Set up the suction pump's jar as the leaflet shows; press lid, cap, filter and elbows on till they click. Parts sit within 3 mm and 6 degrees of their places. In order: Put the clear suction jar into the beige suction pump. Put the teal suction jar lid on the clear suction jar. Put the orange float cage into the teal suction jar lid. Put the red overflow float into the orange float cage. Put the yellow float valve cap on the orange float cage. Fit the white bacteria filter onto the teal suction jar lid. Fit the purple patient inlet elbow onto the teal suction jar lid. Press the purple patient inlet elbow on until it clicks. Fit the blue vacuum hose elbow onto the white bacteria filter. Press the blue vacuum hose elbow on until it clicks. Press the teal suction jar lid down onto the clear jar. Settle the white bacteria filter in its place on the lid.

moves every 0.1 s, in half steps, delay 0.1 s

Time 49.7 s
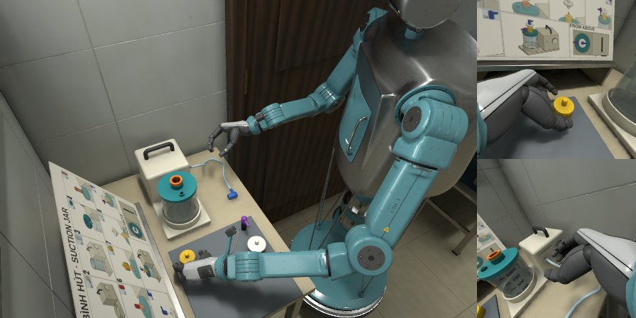C545 R485690453449550430420500559030t515524624i521570625m504570626e587678515 L468720370463567565587500550040t515491625i515416625m506456574e576668349

Lt500497500i500505500
Lt500497500i500505500
L500500500t500497500i500505500
Lt500497500i500505500
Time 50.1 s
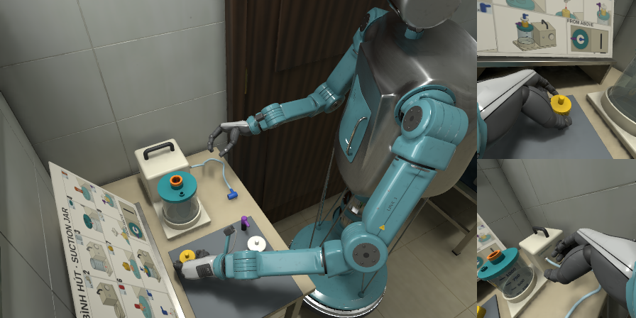C545 R485690453449550430420500559030t515524624i521570625m504570626e587678515 L467722371463567564587500550033t515488625i515422625m506456574e574668350

Lt500496500i500505500
Lt500496500i500505500
Lt501495499i501505499
Lt501483497i502517496m500500497
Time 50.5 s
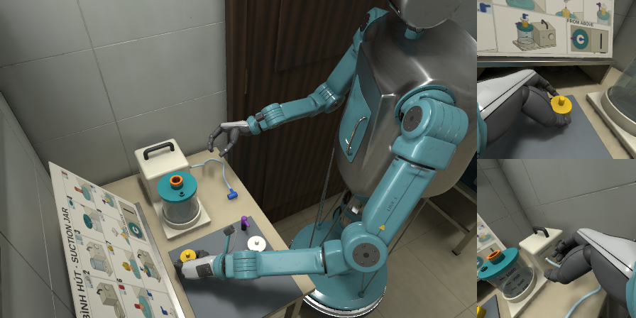C545 R485690453449550430420500559030t515524624i521570625m504570626e587678515 L467722371463567564587500550028t515485625i515426626m506456574e574668350

Lt503471493i504527491
L500496500t503467491i504531489m500500497
L500478500t503467491i504532489m500500497
L500456500i504531489m500500497
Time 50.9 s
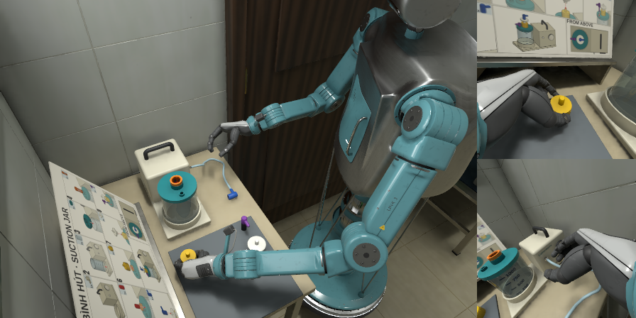C545 R485690453449550430420500559030t515524624i521570625m504570626e587678515 L467721372463567564587500550025t515483624i515428625m506456571e574668350

L500432500m500500497
L500414504m500500497
L497404516
L491400532m500500497
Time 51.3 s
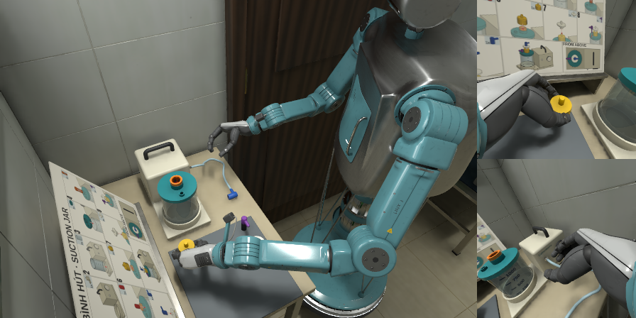C545 R485690453449550430420500559030t515524624i521570625m504570626e587678515 L467705372463567564587500550025t515483624i516428625m506456567e578668348

L490402544
L488408552m500500497e474496511
L486412559
L484416565
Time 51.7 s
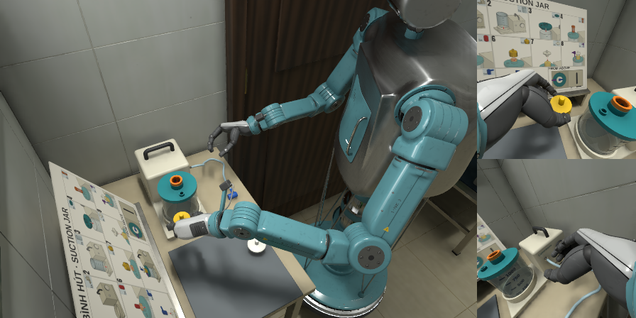C545 R485690453449550430420500559030t515524624i521570625m504570626e587678515 L464685382463567564586500550025t515483624i516428625m506456564e575668350

L483434579m500499499
L481456591
L477478597
L477494595
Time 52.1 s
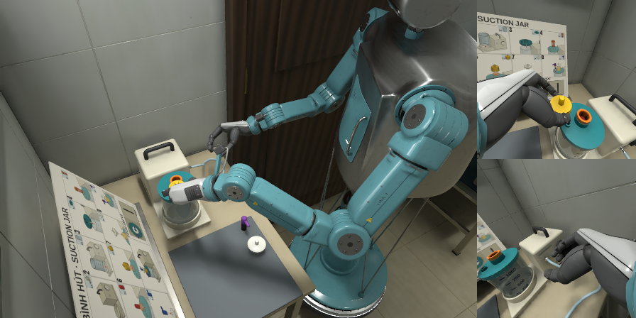C545 R485690453449550430420500559030t515524624i521570625m504570626e587678515 L460672399463567564587500550026t515483624i516428625m506455563e566668358

L485508571
L492514542
L497514518
L498506506
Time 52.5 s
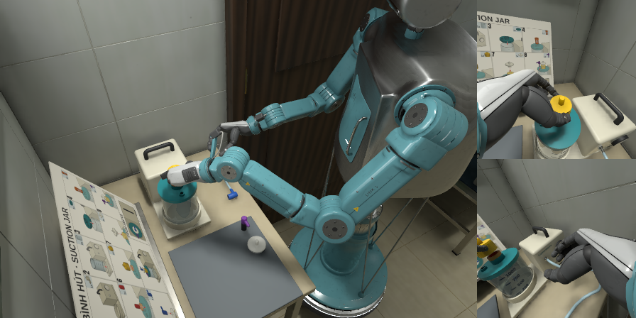C545 R485690453449550430420500559030t515524624i521570625m504570626e587678515 L458674413463567564587500550026t515483624i516428625m506455563e561668369

L500502502
hold
hold
L500502500
hold
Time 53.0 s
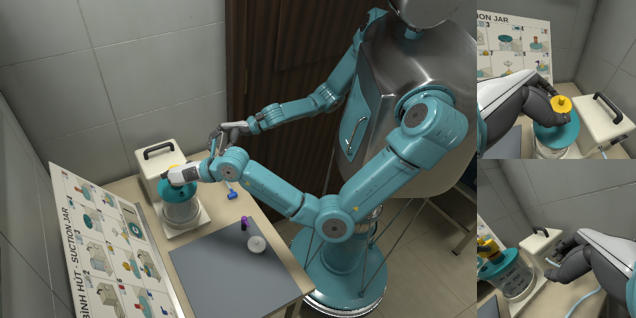C545 R485690453449550430420500559030t515524624i521570625m504570626e587678515 L457675413463567564587500550026t515483624i516428625m506455563e561669370

hold
hold
L496508498500500496500
L494518498500500492500
L496526498
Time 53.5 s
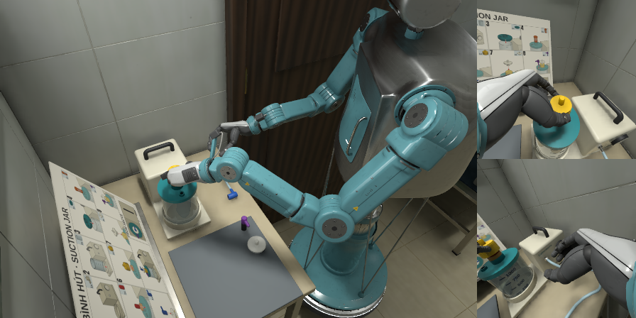C545 R485690453449550430420500559030t515524624i521570625m504570626e587678515 L457676413463567564587499550026t515483624i516428625m506455563e561668370

L498528500
L500528500
L500526500
L500516500
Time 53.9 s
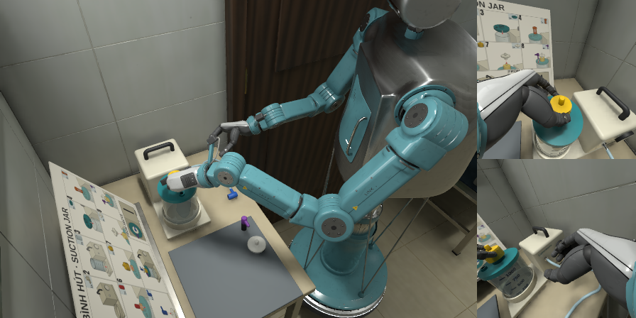C545 R485690453449550430420500559030t515524624i521570625m504570626e587678515 L457681413465568564587497550026t515483624i516428625m506455563e561669371

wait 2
L500504500
hold
L500510500
L500518500
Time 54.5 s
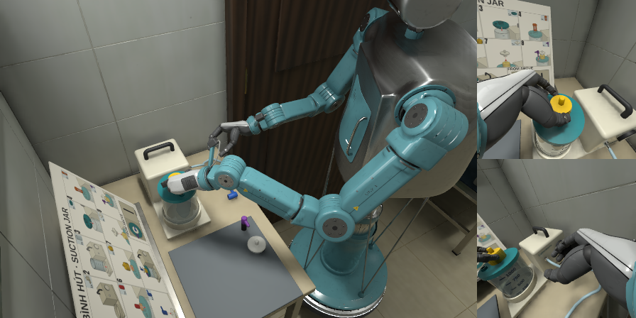C545 R485690453449550430420500559030t515524624i521570625m504570626e587678515 L457683413465568564587498550026t515483624i516428625m506455563e562669371

L500524500e502500496
L500530500
L500532500
L500534502
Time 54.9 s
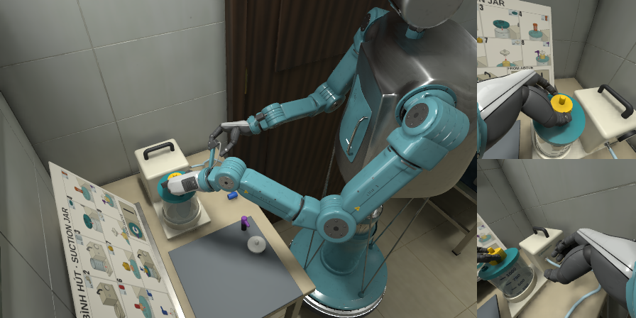C545 R485690453449550430420500559030t515524624i521570625m504570626e587678515 L457684413464567565587499550026t518483624i516429625m506455563e562669370

hold
L500530502
hold
hold
L500522502
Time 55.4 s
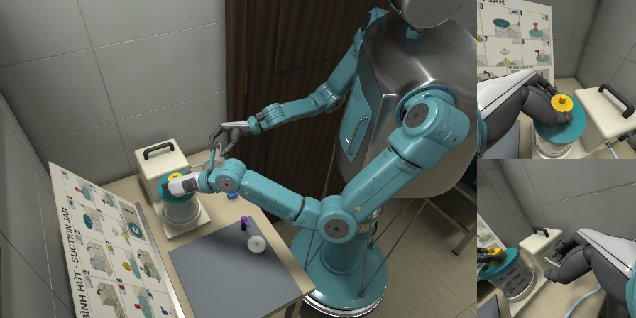C545 R485690453449550430420500559030t515524624i521570625m504570626e587678515 L457684412464567565587499550026t520483624i517429625m506455563e563669370

L500516502t499474494i502523493
L500510502t499491499i500508499
L500504502t500501500i500499500
Lt500501500i500499500
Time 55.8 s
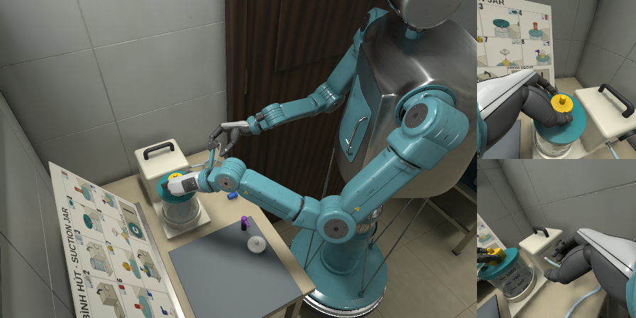C545 R485690453449550430420500559030t515524624i521570625m504570626e587678515 L457684412464568564587498550027t519484625i517429625m506455563e562669370

L500504504t500501500i500498500
Lt500502500i500498500
Lt500505500i500495500m500500502
Lt498507500i500489501m500501506
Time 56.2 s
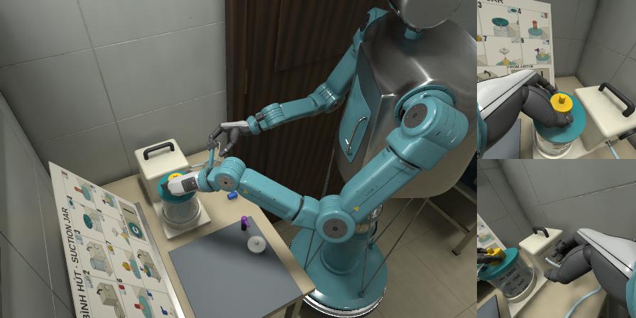C545 R485690453449550430420500559030t515524624i521570625m504570626e587678515 L457685413465568564587497550031t519487625i516425625m506455563e562669370

Lt497505500i499490501m500500506
Lt497502500i499494500m500500506
Lt497500500m500500506
L502498496t498496500i499502500m500501505
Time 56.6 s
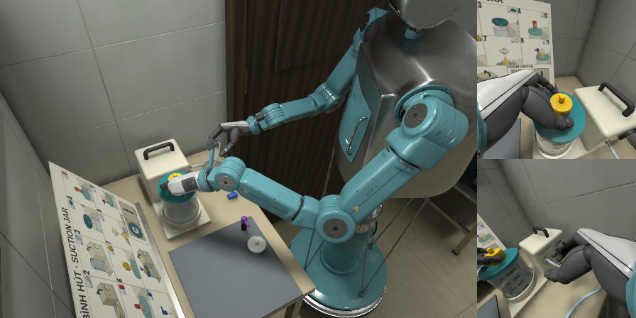C545 R485690453449550430420500559030t515524624i521570625m504570626e587678515 L457685413465568564587497550041t517492625i516415626m506456570e562669370

L509484484t499491500i500507500
L525472471496502498500t500489500i500512500
L557472464488508494500t500490500i500512500
L585482465478514489500t500491500i500512500
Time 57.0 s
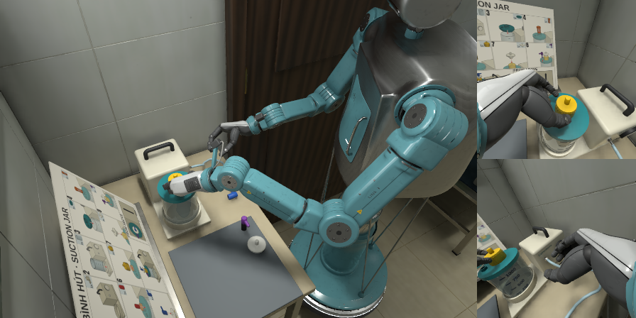C545 R485690453449550430420500559030t515524624i521570625m504570626e587678515 L461681409466570563587498549028t515483625i515424626m506457574e564669367

L597494466472518487500t500491500i500505500
L597506468470520487500t500497500i500504500
L591520469468520487500e542488434
L585532469468520489500t500495498i500508498m500500499
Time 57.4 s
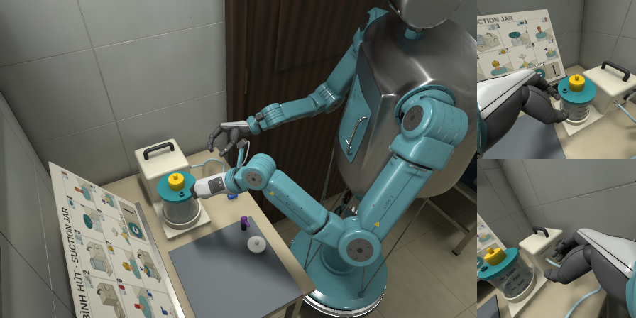C545 R485690453449550430420500559030t515524624i521570625m504570626e587678515 L481681401480584550592500538016t515475625i515432626m506457574e572669355

L577544469468520491500t500498500i500501500m500499500
L573550469468520491500t500495499i500505499
L569554469466520491500t500491498i501508498m500500497
L569556469466520493500t500501500i500498500m500500501
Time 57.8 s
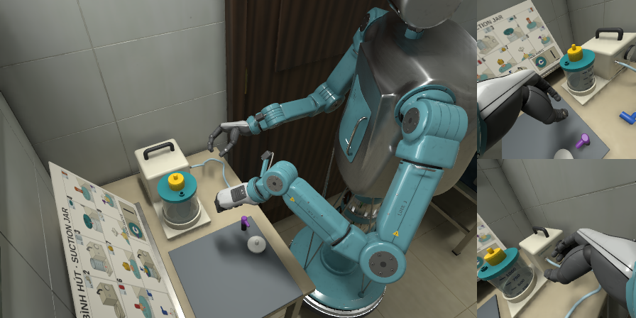C545 R485690453449550430420500559030t515524624i521570625m504570626e587678515 L498690393491595530597501524010t515472624i516436625m506456574e582666343

L569556471468520493500m500500501
L567552474470520493500
L555544476474516493500
L541534480480512495500
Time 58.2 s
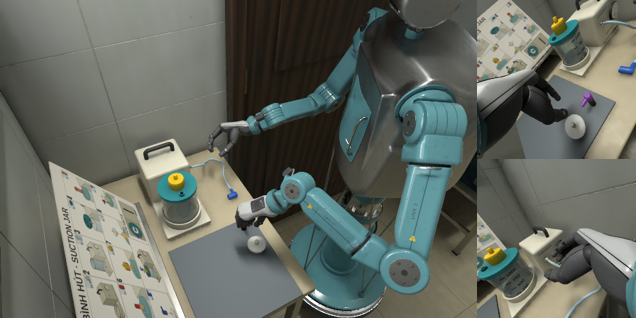C545 R485690453449550430420500559030t515524624i521570625m504570626e587678515 L513702386498600508600501510013t515473624i516434625m506456574e591663336

L524520489488506496500
hold
L502502500
hold
L500500500500500500500
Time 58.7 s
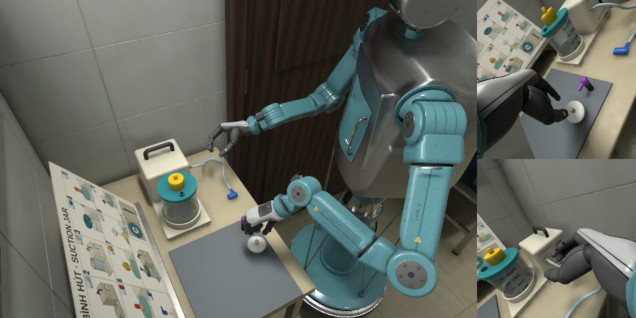C545 R485690453449550430420500559030t515524624i521570625m504570626e587678515 L517706384500600500600500506013t515473624i516433625m506456574e594662334

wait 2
L500518500
L500534500
L500542500
L500540500t500497500i500501500
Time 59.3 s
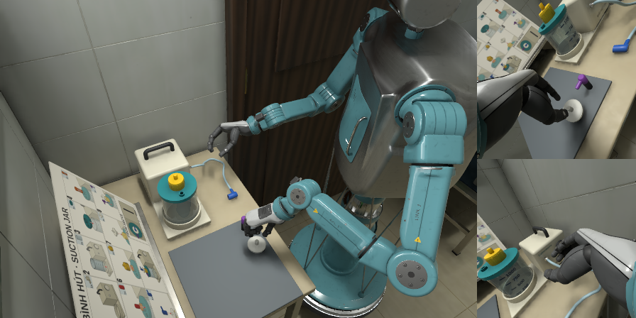C545 R485690453449550430420500559030t515524624i521570625m504570626e587678515 L517709384500600500600500506013t515473624i516433625m506456574e595663334

L500538500t500495500i500503500e504506506
L500532500e502504504
L500518500t500496500i500504500
Lt500497500i500504500
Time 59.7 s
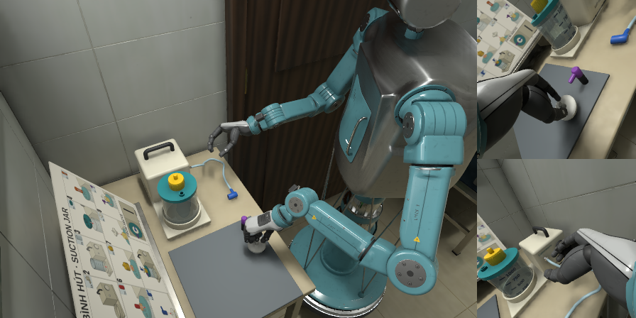C545 R485690453449550430420500559030t515524624i521570625m504570626e587678515 L517717384500600500600500506009t515469624i516436625m506456574e596664336

Lt500497500i500504500
Lt500497500i500504500
Lt500497500i500504500
Lt499497500i500504500
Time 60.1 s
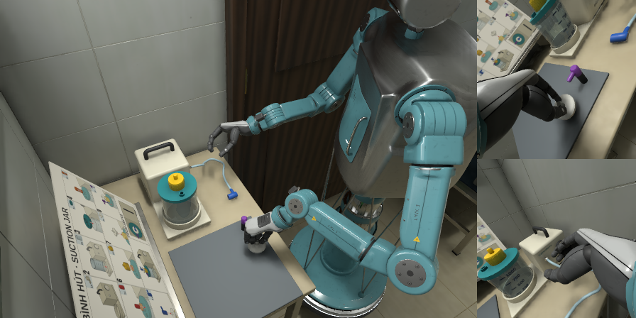C545 R485690453449550430420500559030t515524624i521570625m504570626e587678515 L517718384500600500600500506003t516466624i516440625m506456574e596664336

Lt500499500i500501500
Lt500495498i501505498m500500498
Lt501491497i501508497m500500497
Lt501492497m500500497
